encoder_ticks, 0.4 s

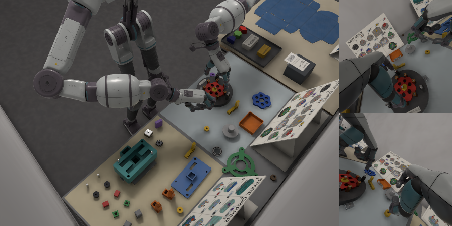R joints 46 58 -60 119 27 -24 34, 621 -101 972, 37 33 -86, 65 57 50, 17, tips 24 32 133, 26 84 135, 9 55 93. L joints 64 44 -76 131 24 -94 84, 529 75 964, 0 -1 -100, -99 -10 0, 72, tips 21 5 153, 21 -120 155, 9 -54 91. Torso joints 552. Base. Camera 1150 -829 2249, -40 38 -83, 66 75 3
2577,2703,1368,3403,2359,1778,2435,17,24,32,133,26,84,135,9,55,93,2771,2545,1181,3535,2325,979,3007,72,21,5,153,21,-120,155,9,-54,91,552,0,0,2048

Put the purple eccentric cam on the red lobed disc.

2577,2703,1368,3403,2359,1778,2435,18,24,31,133,25,85,136,9,55,93,2766,2544,1183,3538,2322,964,3021,68,21,1,153,21,-116,155,9,-55,93,552,0,0,2048
